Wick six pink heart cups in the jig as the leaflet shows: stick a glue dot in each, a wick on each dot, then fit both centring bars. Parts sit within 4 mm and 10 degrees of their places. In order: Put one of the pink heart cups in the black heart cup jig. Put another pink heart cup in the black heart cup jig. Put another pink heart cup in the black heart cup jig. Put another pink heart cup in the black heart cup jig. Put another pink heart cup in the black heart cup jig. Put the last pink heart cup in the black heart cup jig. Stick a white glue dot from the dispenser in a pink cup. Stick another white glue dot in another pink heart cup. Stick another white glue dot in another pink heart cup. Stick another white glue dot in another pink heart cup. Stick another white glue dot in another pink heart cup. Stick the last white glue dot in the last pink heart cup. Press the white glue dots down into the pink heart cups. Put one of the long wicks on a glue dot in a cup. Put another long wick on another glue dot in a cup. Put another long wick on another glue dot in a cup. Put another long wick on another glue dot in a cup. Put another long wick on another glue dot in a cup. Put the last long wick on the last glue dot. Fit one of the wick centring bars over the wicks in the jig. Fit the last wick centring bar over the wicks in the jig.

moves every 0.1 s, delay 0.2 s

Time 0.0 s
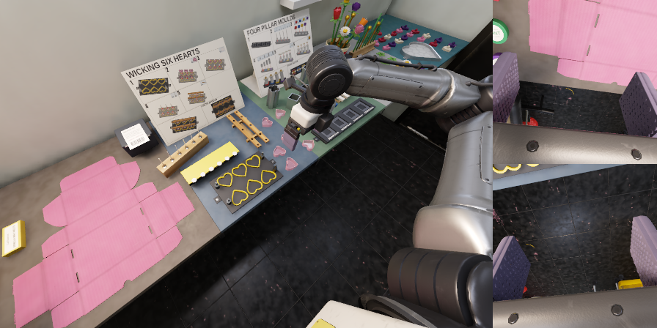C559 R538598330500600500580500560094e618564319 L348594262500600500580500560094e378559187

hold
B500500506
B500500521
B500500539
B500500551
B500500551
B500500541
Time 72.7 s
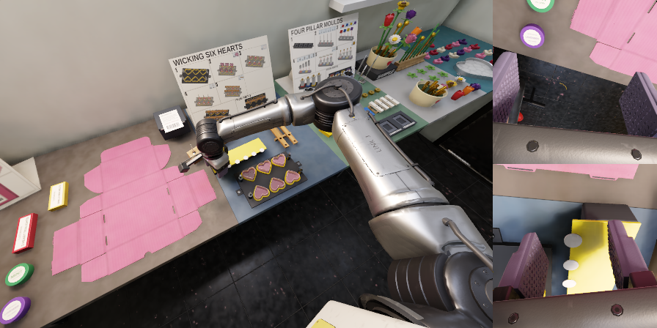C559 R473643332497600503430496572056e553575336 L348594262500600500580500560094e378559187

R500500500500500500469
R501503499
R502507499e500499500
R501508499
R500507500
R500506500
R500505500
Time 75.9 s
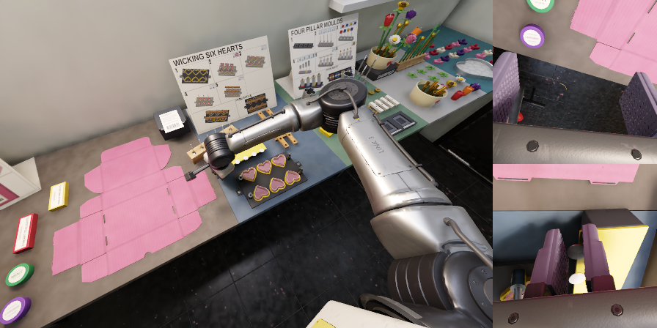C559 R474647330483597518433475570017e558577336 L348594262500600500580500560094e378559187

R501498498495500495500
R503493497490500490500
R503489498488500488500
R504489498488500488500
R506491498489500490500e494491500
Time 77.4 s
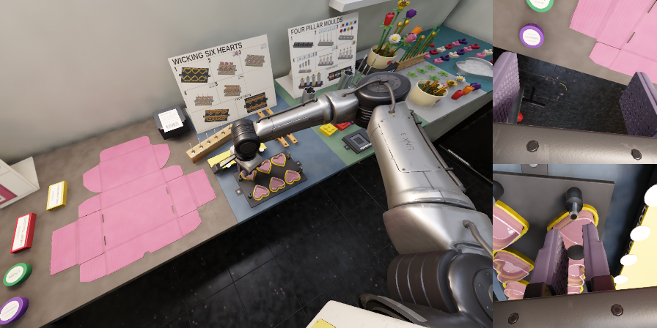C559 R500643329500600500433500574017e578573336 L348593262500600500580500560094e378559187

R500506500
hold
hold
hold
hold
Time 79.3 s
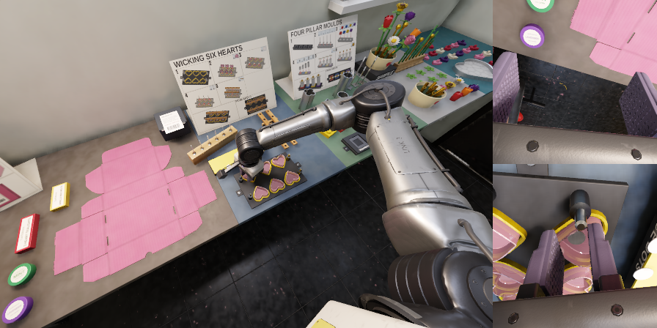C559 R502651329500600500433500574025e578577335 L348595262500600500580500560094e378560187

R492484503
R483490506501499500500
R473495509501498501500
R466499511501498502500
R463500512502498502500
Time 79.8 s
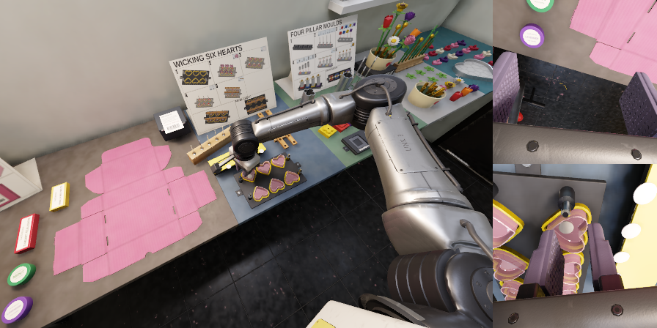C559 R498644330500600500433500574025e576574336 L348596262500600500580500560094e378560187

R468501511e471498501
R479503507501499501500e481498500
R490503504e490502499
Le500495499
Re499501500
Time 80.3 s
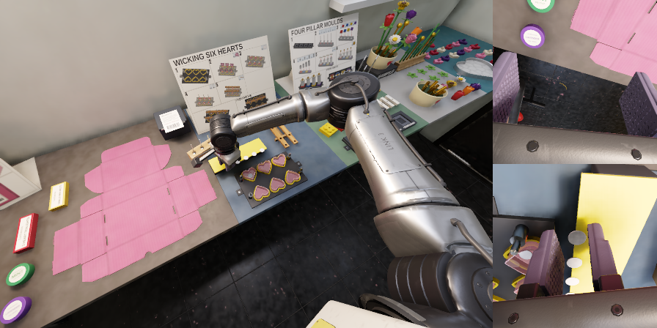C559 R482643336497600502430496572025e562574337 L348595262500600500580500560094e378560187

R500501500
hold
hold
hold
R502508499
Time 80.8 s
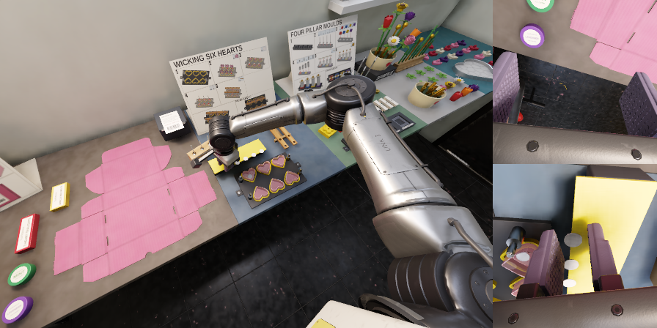C559 R481644336497600503430496572025e561575336 L348596262500600500580500560094e378560187

R503515498
R502513499501500500500
hold
hold
R500501500500500500497
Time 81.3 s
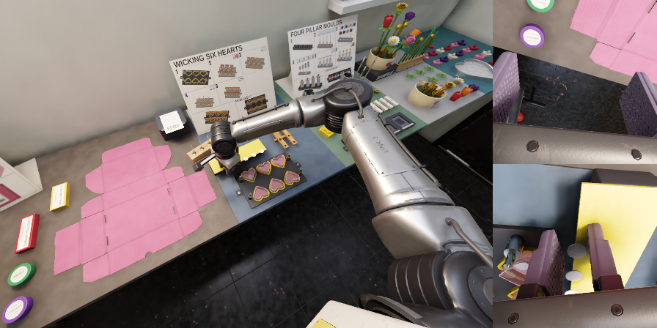C559 R482648336497600503430496572025e561577336 L348596262500600500580500560094e378560187

hold
hold
hold
R500501499500500500497
hold
R501501499500500500497
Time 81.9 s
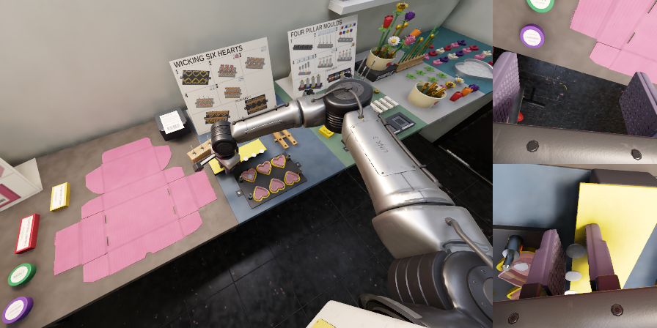C559 R482649336497600504430495572022e561577336 L348596262500600500580500560094e378560187

hold
R500501500499500500497
hold
hold
R500501500500500499496
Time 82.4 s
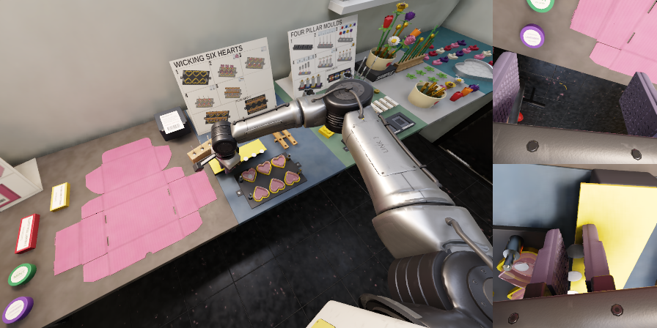C559 R482648336496600503431495572017e561577336 L348596262500600500580500560094e378560187

R500501500500500499509
R500501500500500500500
hold
hold
hold
R500501500503500503500
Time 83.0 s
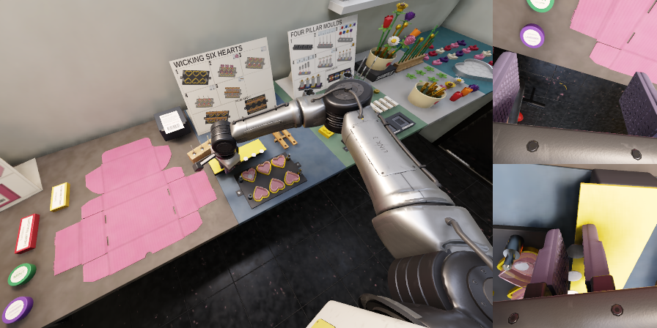C559 R482648336497600503430496572017e561577336 L348596262500600500580500560094e378560187

R500502499506500506500
R502502498506500506500
R503502496504500504500
R502502497504500504500
R501502497505500505500
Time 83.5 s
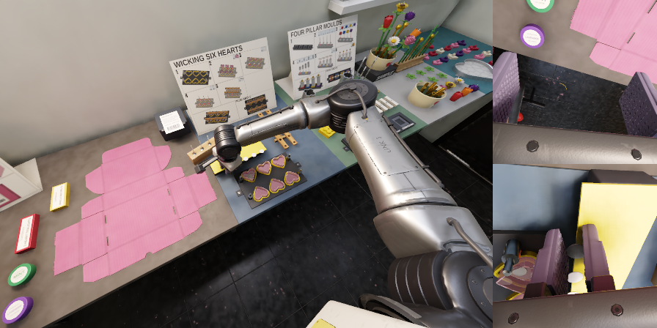C559 R482649335491599510431487571017e564577336 L348596262500600500580500560094e378560187

R501503498507500507500
R501503499509500508500
R501503499506500506500
R501502499501500501500
R501498499495500495500
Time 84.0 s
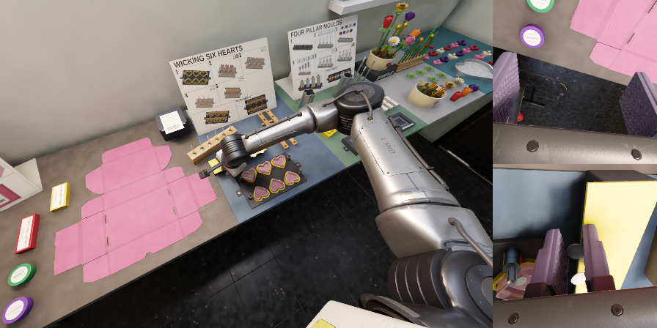C559 R482649335478595523434469568017e568579336 L348596262500600500580500560094e378560187

R502493498490500490500e488489501
R503490498488500488500e487488501
R503489497488500488500e489489501
R504491495490500490500
R507492493492500493500
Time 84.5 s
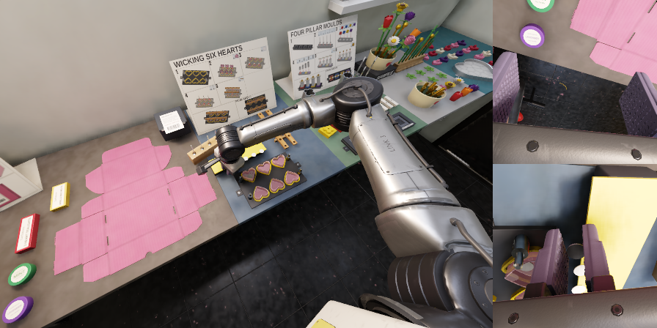C559 R484646334491599510431487571017e566576337 L348595262500600500580500560094e378559187

R516494487495501496500
R525497481
R534499474500501499500
R539500470500502500500
R540500469e535497496
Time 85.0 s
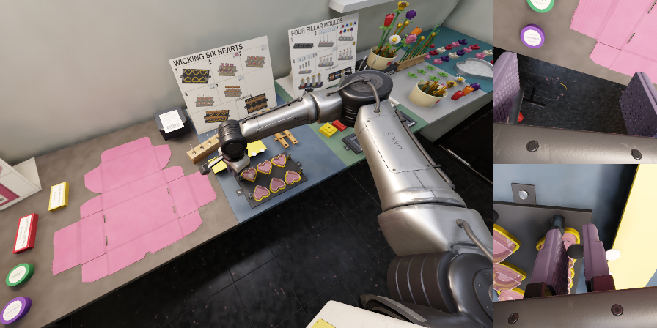C559 R490642328500600500431500572017e568572336 L348594262500600500580500560094e378559187

R537502471500501500500
R527507478
R517514486499501499500
R508517493
R502518498
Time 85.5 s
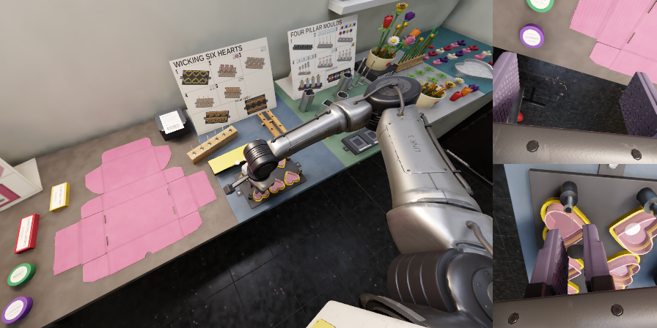C559 R508644313499600501433499574017e584574334 L348596262500600500580500560094e378560187

R500512500
hold
hold
R500500500
R500500500500500500510
R500500500500500500508
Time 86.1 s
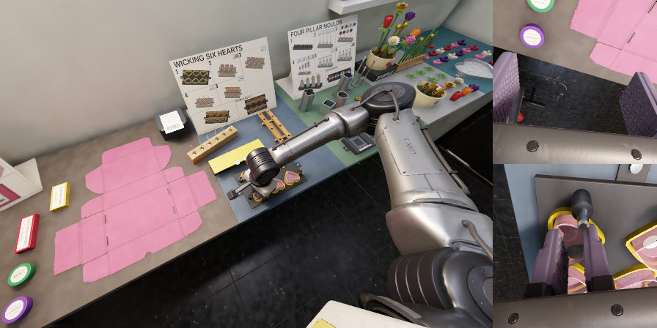C559 R511651312500600500433500574017e584577334 L348595262500600500580500560094e378560187

hold
hold
R500498500
R500490500
R499481501
R495481506
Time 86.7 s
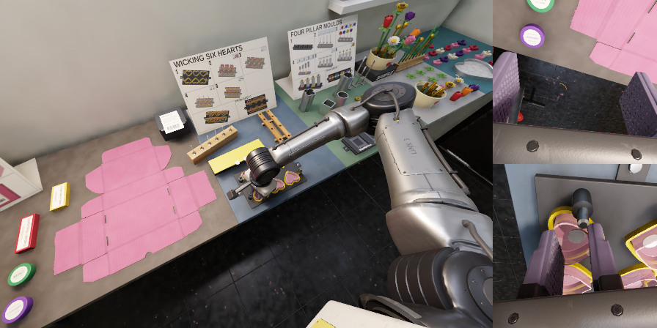C559 R511650312500600500433500574025e584577334 L348595262500600500580500560094e378560187

R491487512501500501500
R484494522501499501500
R477498531501498501500e483496503
R472499537e479495504
R471500539501499501500e478496504
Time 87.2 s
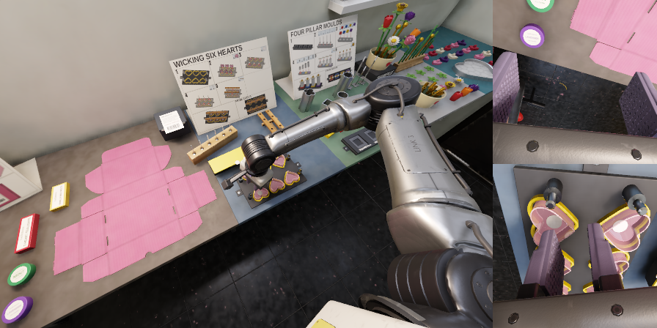C559 R507643317499600501433499574025e583574335 L348596262500600500580500560094e378560187

R473500537502499501500
R475500534502499502500
R481501525
R489504515
R496503506
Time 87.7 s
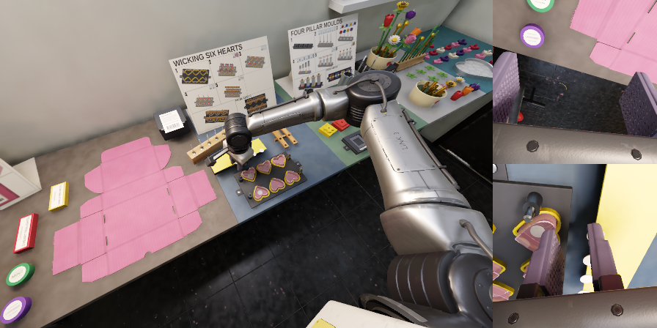C559 R492642338497600503431496572025e572572336 L348594262500600500580500560094e378559187

R499501502501499500500
R500500500
hold
R500502500
R500509500
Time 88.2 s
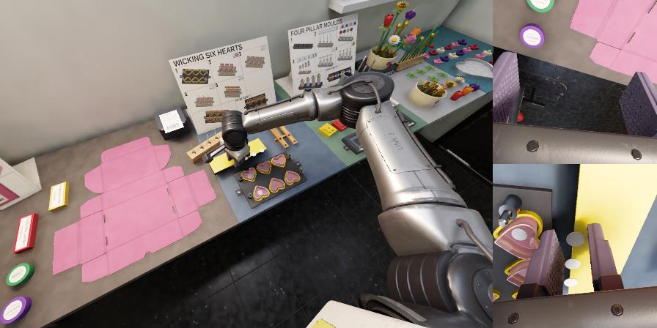C559 R490643340497600503430495571025e569573336 L348595262500600500580500560094e378559187

R500515500
R500512499
R500504500
hold
hold
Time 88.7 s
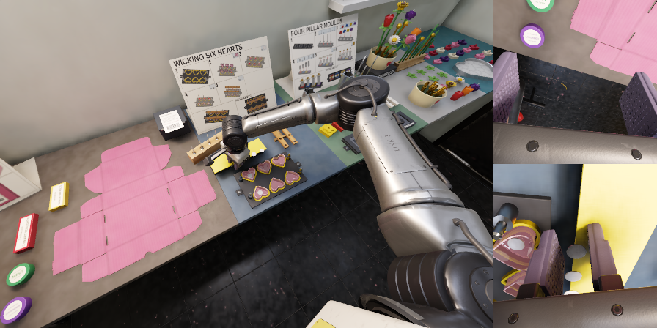C559 R490648340497600503430495571025e568575336 L348595262500600500580500560094e378559187

R501501500500500500497
hold
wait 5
R500501500499500500497
hold
R501501499500500500497
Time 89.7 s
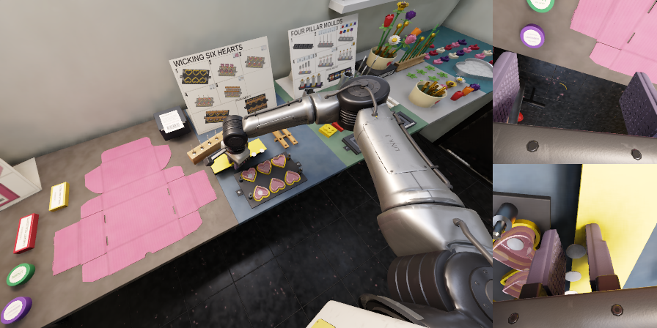C559 R490648340496600503430495571019e569575336 L348595262500600500580500560094e378559187

hold
hold
hold
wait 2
R500501500503501503500
R500502499506501506500
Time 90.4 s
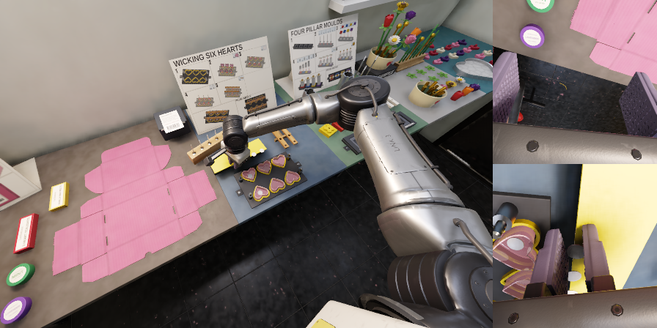C559 R490647340496600503430495571017e569575336 L348595262500600500580500560094e378559187

R501502497505500505500
R502502496503500503500
R502502496504500504500
R502503497506500506500
R502503498508500508500e510501498
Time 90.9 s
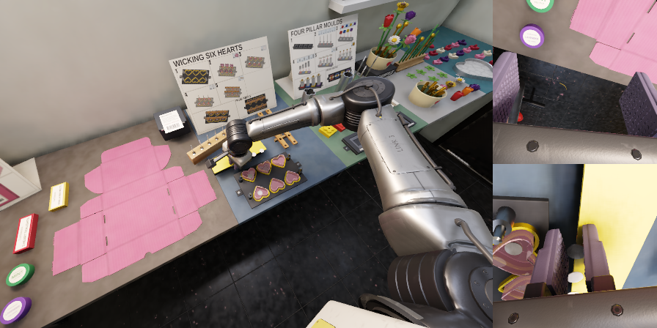C559 R490648340490599511431485571017e572576336 L348595262500600500580500560094e378559187

R501503499508500508500 Le499500501
R500503499505500505500
R500502499501500501500
R501498499495500495500
R502493498490500490500
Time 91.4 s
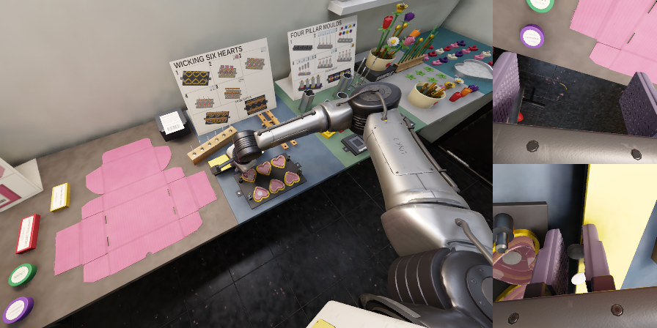C559 R490649339478595523434468568017e577578335 L348596262500600500580500560094e378561187

R503489498488500488500e486488502
R504488498488500488500e486487502
R506490498490500490500
R511493497492500493500
R523494497496501496500
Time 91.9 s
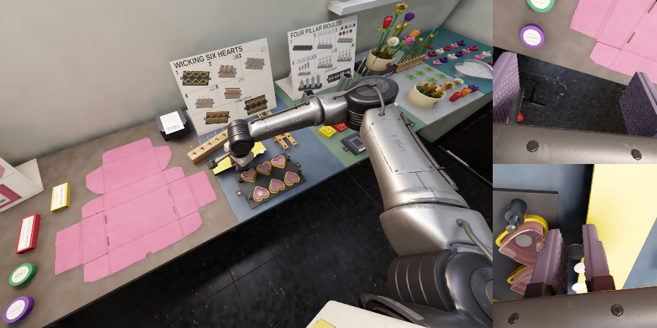C559 R492647338491599510431487571017e572574336 L348596262500600500580500560094e378561187

R536497498
R545499498500502500500
R547502498499502500500
R537507498499502500500
R523513498
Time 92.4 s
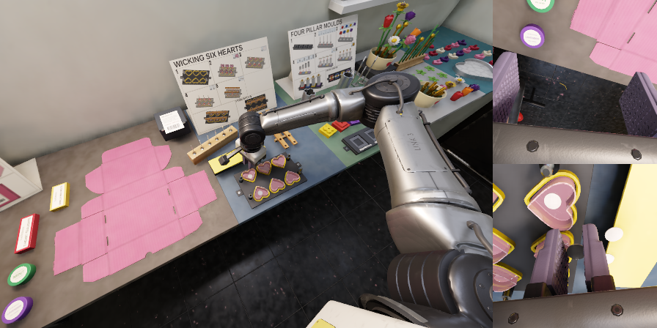C559 R506643337500600501432499573017e584572334 L348595262500600500580500560094e378560187

R510517499
R504518500e499505500
R501513500e498500501
Re497499501
hold
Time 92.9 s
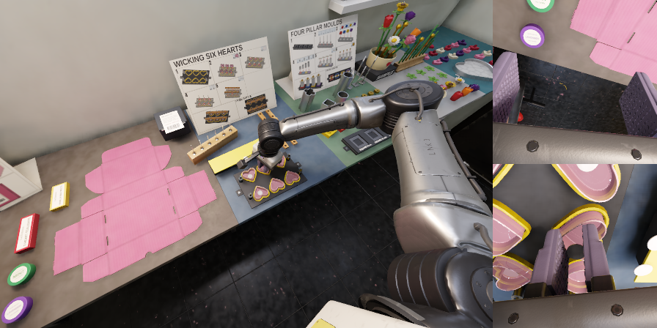C559 R518650336500600500433500574017e594575332 L348595262500600500580500560094e378560187

hold
hold
hold
R500500501
R499500501
R499500501
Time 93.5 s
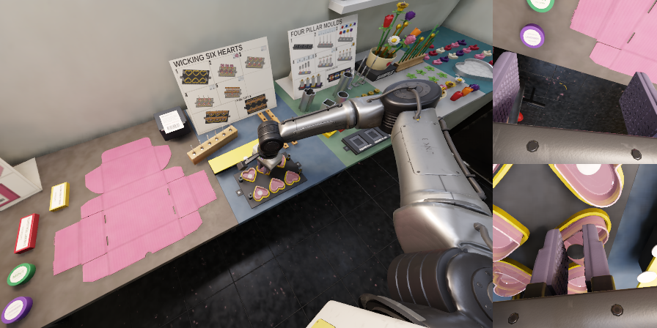C559 R518651336500600500433500574017e593574332 L348595262500600500580500560094e378560187

hold
hold
hold
R500500500501500500508
hold
hold
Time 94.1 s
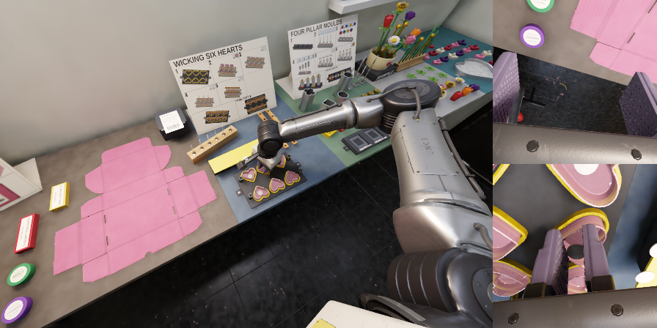C559 R517651336500600500433500574017e593574332 L348595262500600500580500560094e378560187

hold
hold
hold
R499494500
R499483500
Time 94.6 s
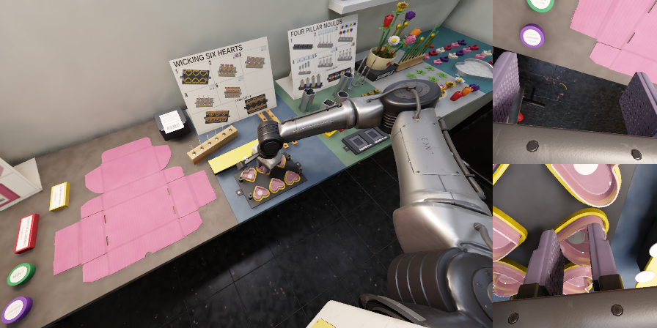C559 R517651336500600501433499574025e593574332 L348595262500600500580500560094e378560187

R494478503
R485484507500499500500
R472493512501498501500
R460497516502498502500
R461500516502498502500
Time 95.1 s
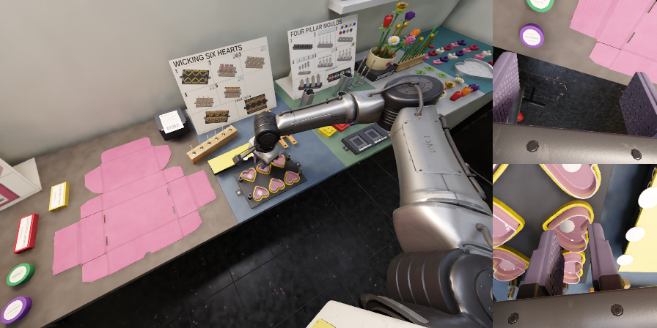C559 R513643338500600501432499574025e592572332 L349595262500600500580500560094e378560187

R471503512
R484504507501499501500
hold
hold
hold
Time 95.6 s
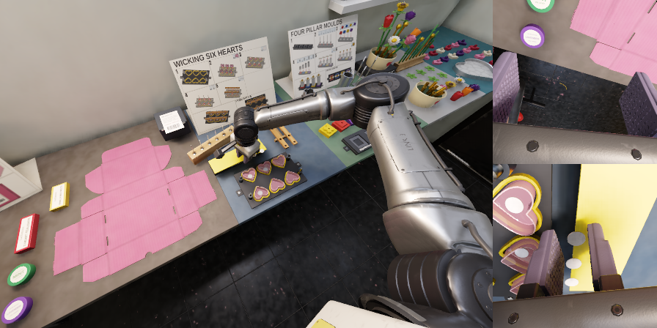C559 R498644345497600503430496571025e577573336 L348595262500600500580500560094e378560187

R500500500
R500504500
R500512500
R500514500e497504500
R500508500e498501500
Re500499500
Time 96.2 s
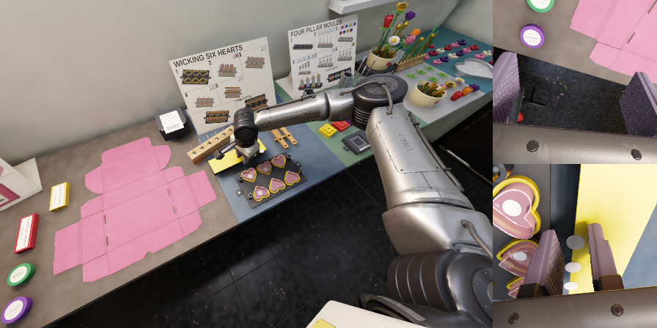C559 R498646345497600503430495572025e577574336 L348595262500600500580500560094e378560187

hold
hold
R500500500499500500497
R500500500500500500496
R500500500500500500500
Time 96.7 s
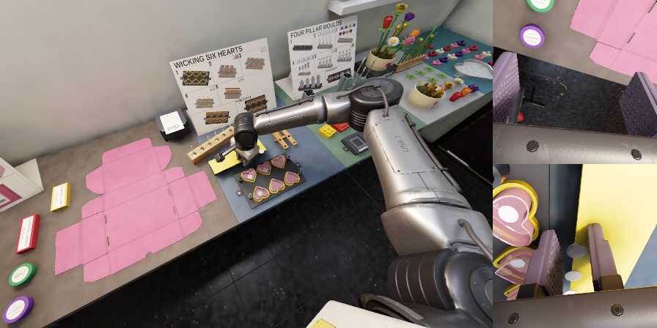C559 R498649345497600503430495572025e576576336 L348596262500600500580500560094e378561187

hold
hold
R500501500500500500497
hold
R500501500500500500497
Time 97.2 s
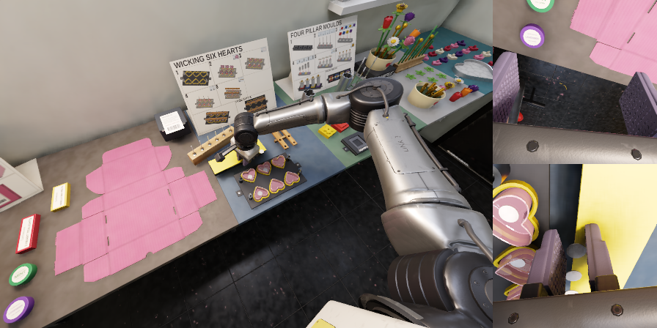C559 R498649345497600503430496572021e576576336 L348596262500600500580500560094e378561187

hold
hold
hold
hold
R500501499503500503500
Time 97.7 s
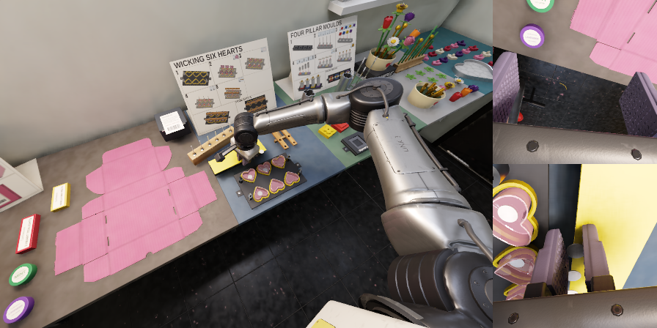C559 R498649345497600503430495572017e576576336 L348596262500600500580500560094e378561187

R500502499506500506500
R502502498506500506500
R503502496504500504500
R503502496504500504500
R501502498505500505500
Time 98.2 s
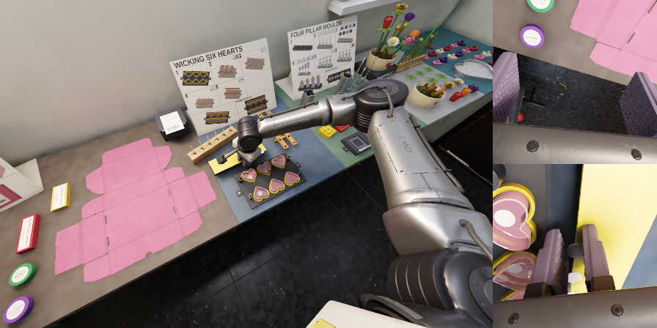C559 R498649344490599511431485571017e579576335 L348596262500600500580500560094e378561187

R501503499507500507500
R500503499508500508500
R500503499505500506500
R500502499501500501500
R501498499495500495500
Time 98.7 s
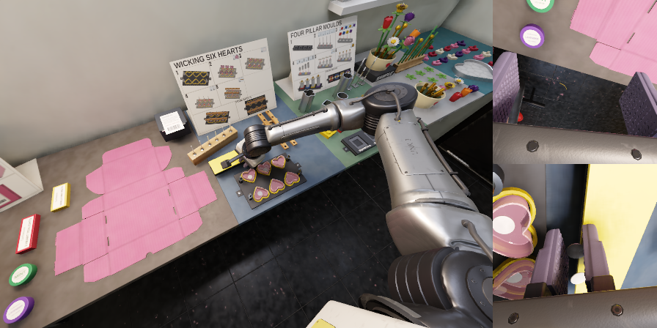C559 R499650344478595522434469568017e585578334 L348596262500600500580500560094e378561187

R502493498490500490500e489490503
R503490497488500488500e485487504 Le500499501
R503489497488500488500
R504491496490500490500
R507492493492500493500
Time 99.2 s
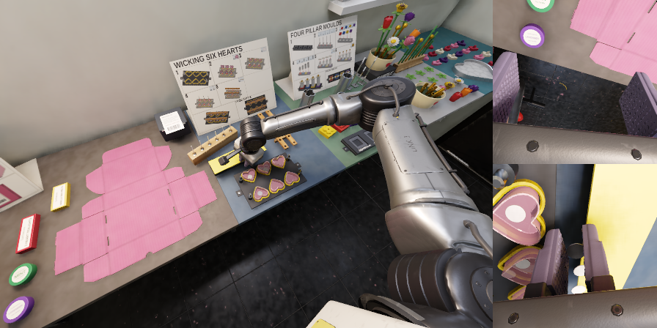C559 R500647343491599509431487571017e582574335 L348596262500600500580500560094e378560187

R516495486496501496500
R525497479
R533499473500501499500
R537500468500502500500
R538500467500502500500e537499489
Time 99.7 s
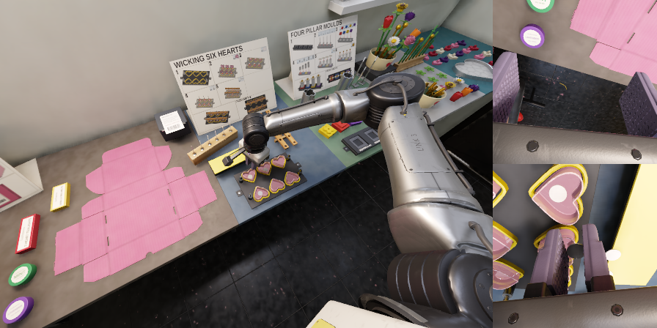C559 R506643337500600500431499572017e584572334 L348596262500600500580500560094e378560187

R535502470e533498489
R526507478499501500500
R516513486
R507517493
R502518497
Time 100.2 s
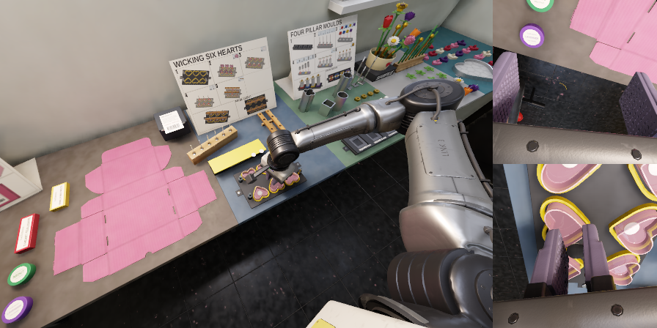C559 R525645321500600500433500574017e601572329 L349596262500600500580500560094e378560187

R501512500
hold
R500500500
hold
hold
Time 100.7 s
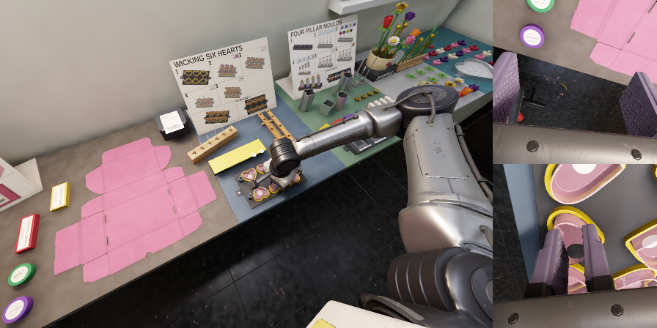C559 R526651319500600500433500574017e602575329 L348596262500600500580500560094e378560187

hold
R500500500500500500508
hold
hold
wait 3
R500495500
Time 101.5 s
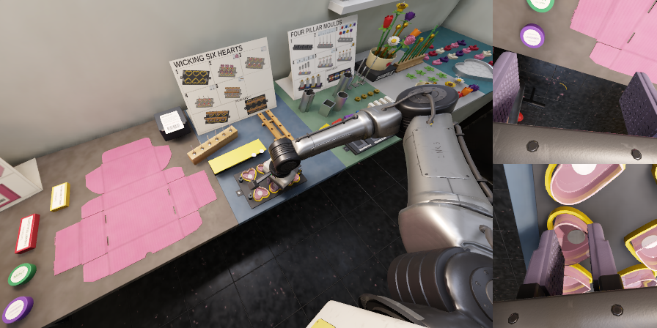C559 R526651319500600500433500574025e602575329 L348596262500600500580500560094e378560187

R500485501
R498480504
R494484509
R488490517501500500500
R481496527501499501500
R476499535501498501500e478496509
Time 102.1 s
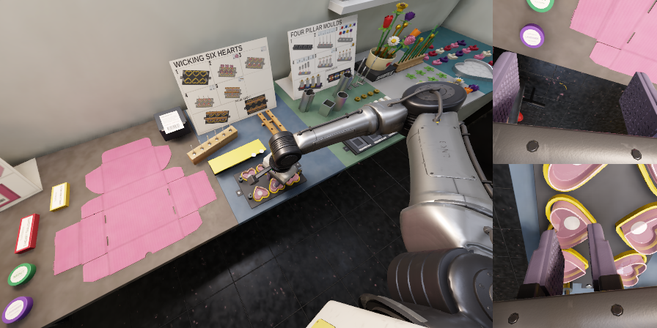C559 R525644321500600500433500574025e602573328 L348596262500600500580500560094e378560187

R473500539501498501500e475496510
R473500540502499501500e473498509
R474500538502499501500e475500508
R479501531e479500506
R486503521501499501500
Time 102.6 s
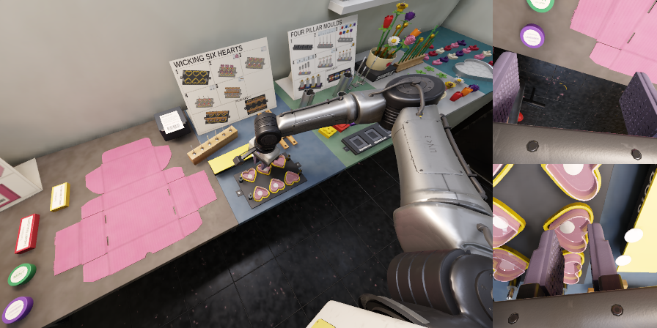C559 R513643339498600502431498573025e591571333 L348596262500600500580500560094e378560187

R493503511
R498502504
hold
hold
hold
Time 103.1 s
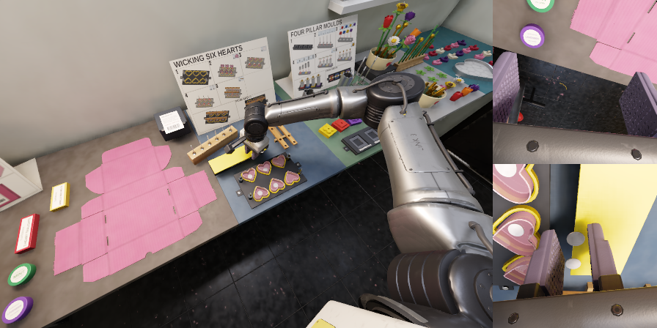C559 R506644349497600503430496572025e584572335 L348595262500600500580500560094e378560187

R500508500
R500515500
R500513499
hold
hold
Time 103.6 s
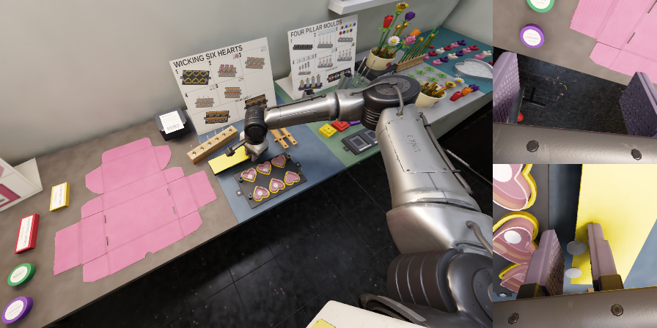C559 R506647349497600503430496572025e583573335 L348595262500600500580500560094e378560187

R500501500500500500497
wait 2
R500501500500500500496
hold
R500501500500500500497
hold
R501501499500500500497
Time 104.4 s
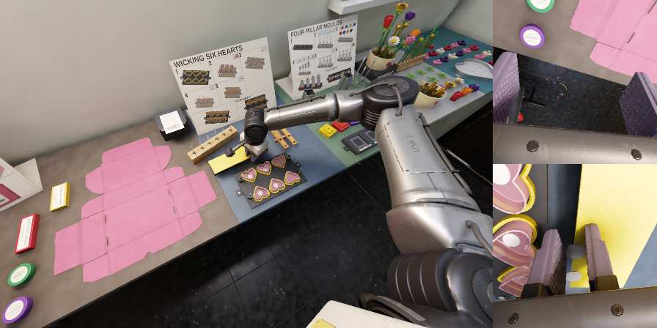C559 R506648349497600503430495572021e583574335 L348595262500600500580500560094e378560187

hold
hold
R500501500
hold
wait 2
R500502500503500503500
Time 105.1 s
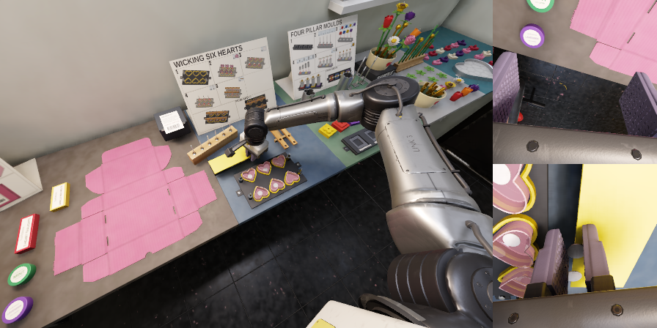C559 R506648349497600503430495572017e583574335 L348595262500600500580500560094e378560187

R500502499506500506500
R502502497506500506500
R503502496504500504500
R503502496504500504500
R501503498505500505500
